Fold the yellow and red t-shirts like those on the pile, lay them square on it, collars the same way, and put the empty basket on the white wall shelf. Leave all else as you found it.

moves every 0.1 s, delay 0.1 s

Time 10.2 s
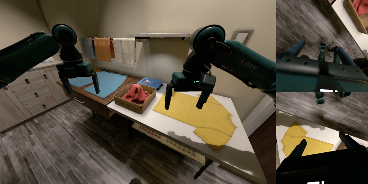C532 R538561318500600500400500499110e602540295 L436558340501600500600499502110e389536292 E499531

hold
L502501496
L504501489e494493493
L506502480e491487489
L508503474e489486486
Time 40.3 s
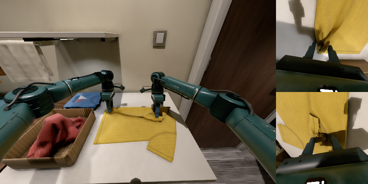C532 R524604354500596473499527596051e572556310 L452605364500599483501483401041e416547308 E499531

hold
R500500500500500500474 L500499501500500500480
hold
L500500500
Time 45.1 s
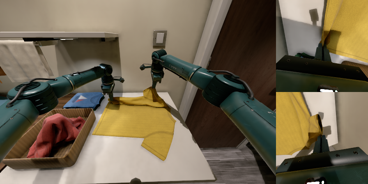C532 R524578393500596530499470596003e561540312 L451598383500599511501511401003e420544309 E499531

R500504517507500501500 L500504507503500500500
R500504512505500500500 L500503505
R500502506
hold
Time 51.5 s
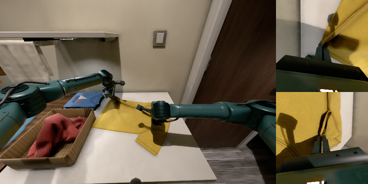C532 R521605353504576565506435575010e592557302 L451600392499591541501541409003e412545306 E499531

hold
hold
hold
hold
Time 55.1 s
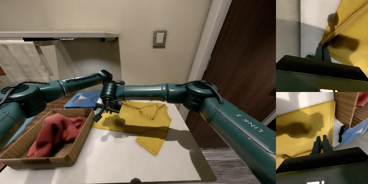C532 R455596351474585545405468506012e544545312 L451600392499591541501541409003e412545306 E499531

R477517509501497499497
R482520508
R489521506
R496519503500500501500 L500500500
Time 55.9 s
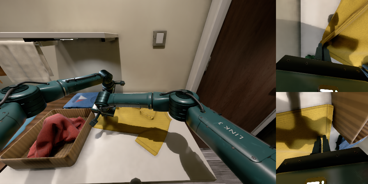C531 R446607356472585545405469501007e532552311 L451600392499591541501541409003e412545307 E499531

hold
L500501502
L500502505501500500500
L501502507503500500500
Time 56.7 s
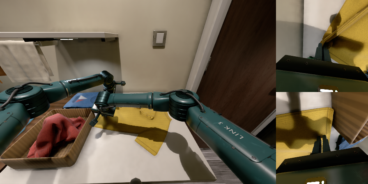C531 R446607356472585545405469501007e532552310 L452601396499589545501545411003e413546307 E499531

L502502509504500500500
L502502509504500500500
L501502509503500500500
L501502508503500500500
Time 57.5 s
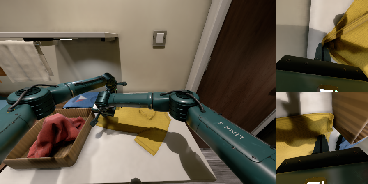C531 R446607356472585545405469501000e533552310 L453602402499585553501553415003e417548308 E499531

R499505499 L500501502
hold
R501507499499500499500
hold
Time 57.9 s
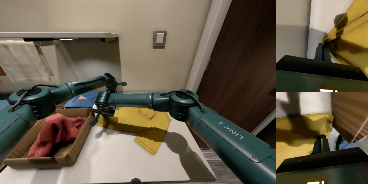C531 R446607356472585545405468501006e533552310 L453602402499585553501553415003e417549308 E499531

hold
L499502498499500500500
L499503495498500500500
L499504494498500500500
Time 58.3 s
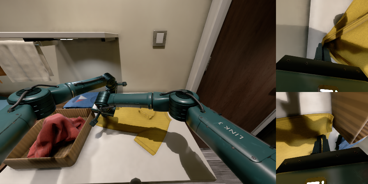C531 R446607356472584546405468500006e533552310 L453603401499586552501552414003e417549308 E499531

L499504494497500500500
L498505494497500500500
L499504494497501500500
L499503496
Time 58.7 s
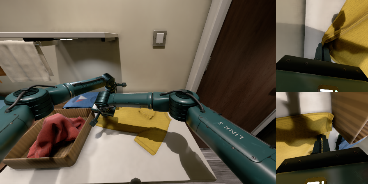C531 R446607356472584546405468500006e533552310 L453604399499587549501549413003e415549308 E499531

L500502499499500499500e500497501
hold
hold
hold
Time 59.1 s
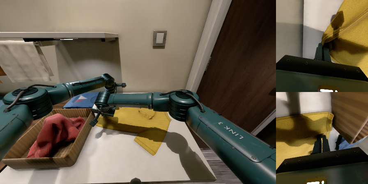C531 R446607356472584546405468500006e533552310 L453605398500588547501547412003e415548308 E499531

hold
L500501500500500500527
hold
hold
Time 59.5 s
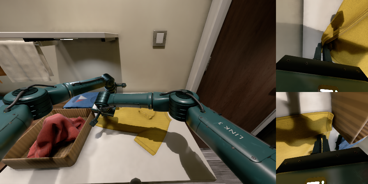C531 R446607356472584546405468500006e533552310 L453605398500588547501547412011e415548308 E499531

hold
hold
hold
hold
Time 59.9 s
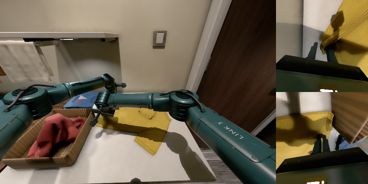C531 R446607356472584546405468500006e533552310 L453605398500588547501547412030e415548308 E499531

hold
hold
hold
L499501501
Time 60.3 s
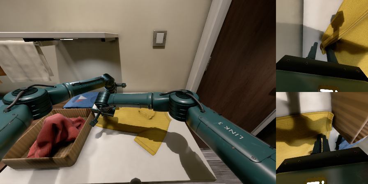C531 R446607356472584546405468500006e533552310 L453605398500588547501547412030e415548308 E499531

hold
hold
hold
L500498499498500500505
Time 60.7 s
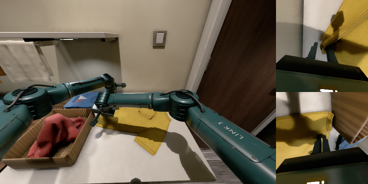C531 R446607356472584546405468500006e533552310 L453605398500588547501547412030e415548308 E499531

L499494498497500500500
L499489498496500500500
L499486497495500500503
L499486497495500500500
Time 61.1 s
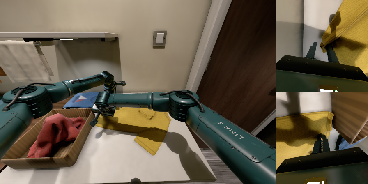C531 R446607356472584546405468500006e533552310 L452601397500590543501543410038e415547308 E499531

L499488497496500500500
L499491498497500500500
L499493499497500500500
hold
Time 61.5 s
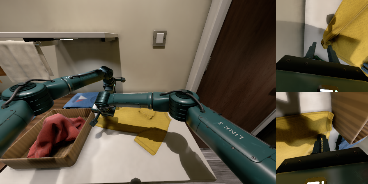C531 R446607356472584546405468500006e533552310 L452596395500592538501538408038e417544308 E499531

L500499500500500500505
hold
hold
L499501501499500500497
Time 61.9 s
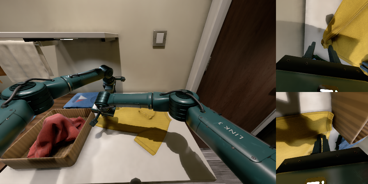C531 R446607356472584546405468500006e533552310 L452595395500593538501538407043e417544308 E499531

hold
L500501500500500500500
hold
hold
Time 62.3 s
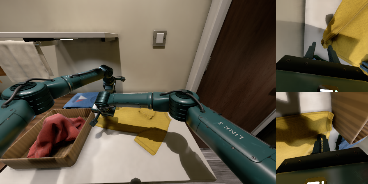C531 R446607356472584546405468500006e533552310 L452596395500593537501537407040e417544308 E499531

L498503501499500500500
L497505500497500500494
L496508500496500500500
L496508500495500500493
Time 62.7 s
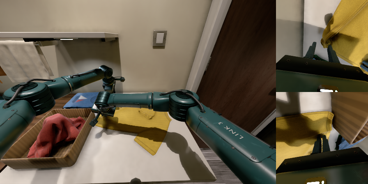C531 R446607356472584546405468500006e533552310 L451597395500594535501535406035e418544308 E499531

L495509499495500500500
L495508499496500500500
L496507500497500500500
L498505500497500500500
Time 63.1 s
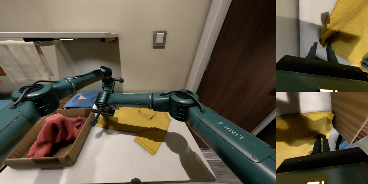C531 R446607356472584546405468500006e533552310 L449600395500596530501530404032e420546309 E499531

L499503500
L499501501500500500503
L499501501500500500500
L500501500500500500495
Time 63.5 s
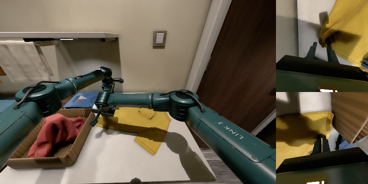C531 R446607356472584546405468500006e533552310 L449601395500596528501528404035e422547310 E499531

L500501500
hold
hold
L500500501
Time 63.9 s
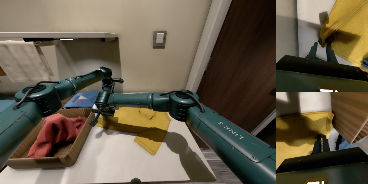C531 R446607356472584546405468500006e533552310 L449601395500596528501528404030e422547310 E499531

hold
L500501501
L500504500
L499507500500500500503
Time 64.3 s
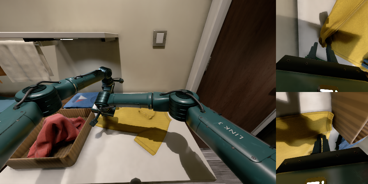C531 R446607356472584546405468500006e533552310 L449601395500596528501528404030e422547310 E499531

R501508499 L499508500
L499508500500500500494
R501509499 L499508500
L499508500
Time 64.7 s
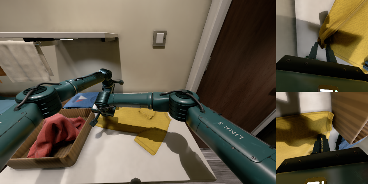C531 R446607356472584546405468500006e532552310 L448604395500596528501528404027e421548309 E499531

L499505500
hold
hold
hold
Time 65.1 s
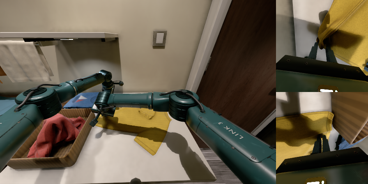C531 R446607356472584546405468500006e532552310 L448605394500596528501528404027e421549309 E499531

L500501501499500500490
L500501501499500500490
L500501501500500500490
L500501500500500500491
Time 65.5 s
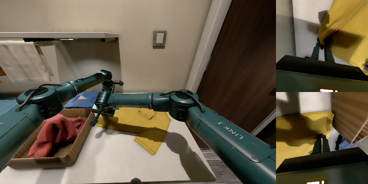C531 R446607356472584546405468500006e532552310 L448605395500596527501527404017e422549310 E499531

L500501500500500500492
L500501501
L499501501500500500495
hold
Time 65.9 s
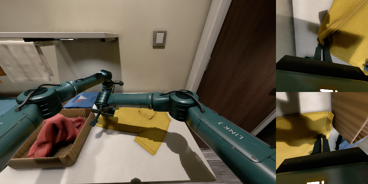C531 R446607356472584546405468500006e532552310 L448605395500596528501528404007e421549309 E499531

hold
hold
hold
hold
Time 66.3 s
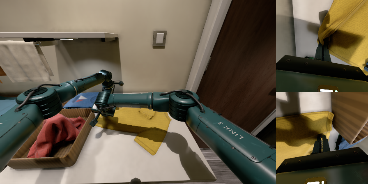C531 R446607356472584546405468500006e532552310 L448605394500596528501528404003e421549309 E499531

L500499502501500500500
L501498504503500500500
L501496506505500500500
L501496507506500500500
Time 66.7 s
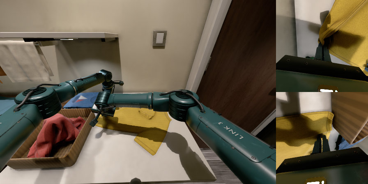C531 R446607356472584546405468500006e532552310 L448604395500595531501531405003e421549309 E499531

L502496507507500500500
L502497508507500500500e493496499
L501498508507500500500e496495498
L501498509506500500500
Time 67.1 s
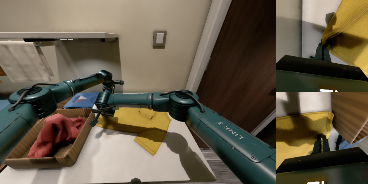C531 R446608356472584546405469500006e533552310 L449602398499592540501540408003e418548309 E499531

L502499509506500500500
L502499509506500499500
L501500509507500500500
L501500510506500500500
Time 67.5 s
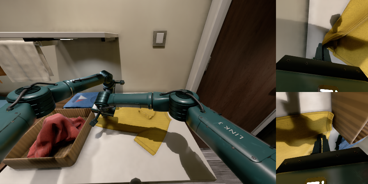C531 R446607356472584546405468500006e532552310 L450601402500588548501548412003e417547308 E499531

L502501510506500500500
L502501510506500500500
L501501510506500500500
L501501510505500500500
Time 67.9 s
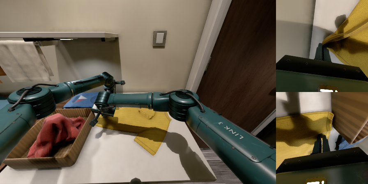C531 R446607356472584546405468500006e532552311 L450601406499583555501555417003e417548308 E499531

L501501508504500500500
L501501506504500500500
L500501504
L500501502
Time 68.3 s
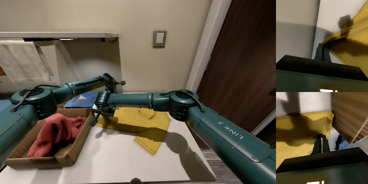C531 R446607356472584546405468500006e532552310 L451601408499580560501560420003e418549309 E499531

hold
hold
hold
L500500503
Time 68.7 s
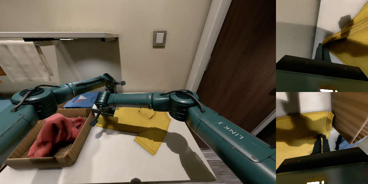C531 R446607356472584546405468500006e532552311 L451601409499580560501560420003e418549309 E499531

L500500506502500500500
L501500508503500500500
L501501509503500500500
L501500509503500500500
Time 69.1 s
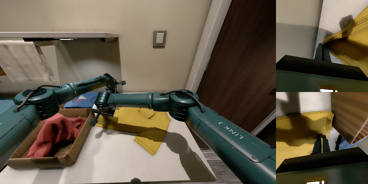C531 R446607356472584546405468500006e532552310 L451600411499578563501563422003e419549309 E499531

L501500509503500500500
L501500508
L501500506502500500500
hold
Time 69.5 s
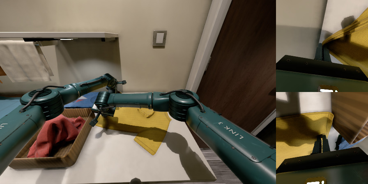C531 R446607356472584546405468500006e532552310 L452600414499576565501565424003e422550310 E499531

L500501502
hold
hold
hold
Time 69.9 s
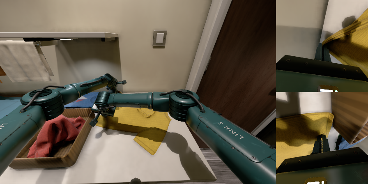C531 R446607356472584546405468500006e532552311 L452600414499575566501566425003e423551310 E499531

R501507498 L500502499499500500500
R502505496 L500502495498500500500
R502505494 L499502492497500500500
R502505491 L498502490495500500500
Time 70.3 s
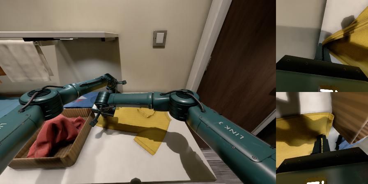C532 R446607356472584546405469500006e533552310 L452600412499577564500564423003e422550309 E499531

R503505489 L499502489494500499500
R504505488 L499502488494500500500
R504505487 L499502488495500500500
R505504486 L498502488495500500500
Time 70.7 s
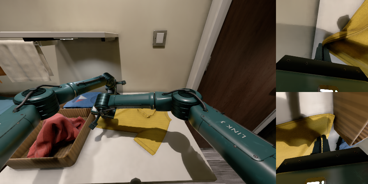C532 R447607352472584546405469500006e535551311 L452601407499582558500558418003e419549309 E499531

R506504484 L497502488495500500500
R506504485 L498501490495500500500
R505504487 L498501492496500500500e497495500
R504504490 L498501494497500500500
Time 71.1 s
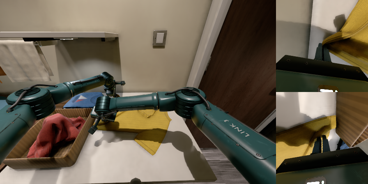C532 R449607346472584546405469500006e537550312 L451601403499585552501552415003e417548308 E499531

R503504493
L500502499
hold
hold
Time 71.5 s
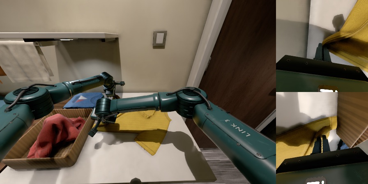C532 R449608345472584546405469500006e539550312 L450602401499586550501550414003e416548308 E499531

R503494496 L500500500
R505484494
R508476494498503500500
R511475492497506500503
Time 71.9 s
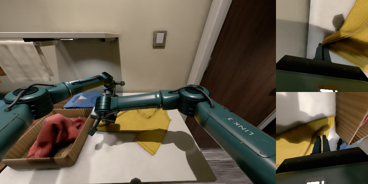C532 R451603343473585545405469501007e540548312 L450602401499586550501550414003e416548308 E499531

R516478490496510501500
R520482489495513501500
R524485489494515501500
R528486488494516501505
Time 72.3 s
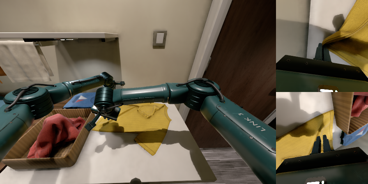C532 R458594338478587543407468518009e544543312 L450602401499586550501550414003e416548308 E499531

R531487487494515501500
R532489486494515500500
R533491486494515500500
R533491486494515501504
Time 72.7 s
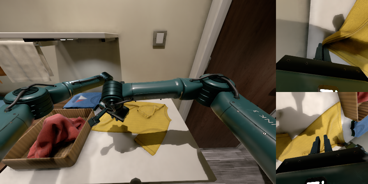C532 R471589333486591540414469541014e553540313 L450602401499586550501550414003e416548308 E499531

R534493486494515501500
R533495486493515501500
R531497487493516500500
R529498488494516500504
